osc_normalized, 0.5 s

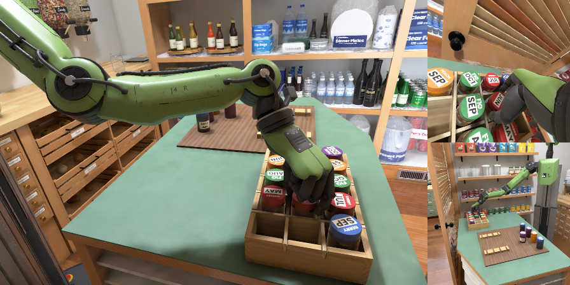R 502 -604 974, 0 -1 -100, 9 -100 1, 27, tips 15 18 124, 15 75 126, 7 44 63, -10 43 56. Base. Camera 205 -860 1293, 40 79 -46, 87 -48 -8

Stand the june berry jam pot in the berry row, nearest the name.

[0.000, 0.011, 0.173, -0.001, 0.003, -0.072, 0.28, 0.000, -0.023, 0.000, -0.001, 0.033, 0.000, 0.000, -0.005, 0.055, 0.000, -0.012, 0.050, 0.000, 0.000, 0.000]
